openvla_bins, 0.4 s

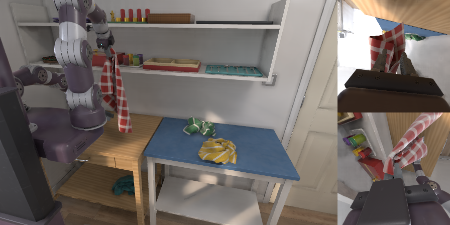R -337 -334 1050, -5 48 88, -21 85 -48, 7. L -405 33 1289, 94 35 -4, 19 -41 89, 39. Base. Camera 1537, 1 -91 -42

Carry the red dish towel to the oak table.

128 128 128 128 128 128 8 146 134 125 128 128 128 82 128 128 128
